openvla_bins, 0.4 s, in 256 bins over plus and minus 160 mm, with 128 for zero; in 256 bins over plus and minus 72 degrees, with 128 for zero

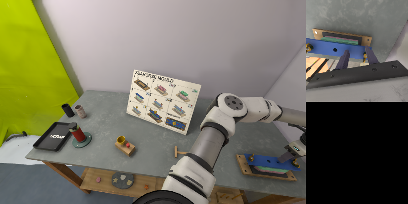R 584 244 532, -1 75 66, 97 -15 19, 47. Base. Camera 621, 0 -75 -66

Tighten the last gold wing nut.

140 153 100 128 117 118 111 128 128 128
